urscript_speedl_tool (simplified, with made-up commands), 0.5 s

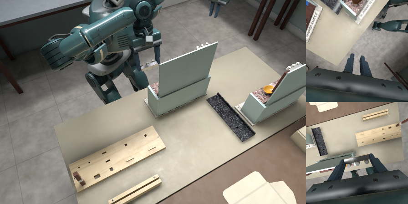R -17 603 623, 11 97 -22, -88 -1 -47, 71. L 314 659 1045, -1 100 0, -81 0 59, 18. Base. Camera 1039, 0 81 59, 100 0 0

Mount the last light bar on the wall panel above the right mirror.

right: speedl(in_tool([-0.082, -0.234, 0.001, 0.00, 0.00, 0.00]), a=5)
right: rq_move(104)
left: speedl(in_tool([0.000, 0.000, 0.000, 0.00, 0.00, 0.00]), a=5)
left: rq_move(213)
set_base([0.000, 0.000, 0.000])
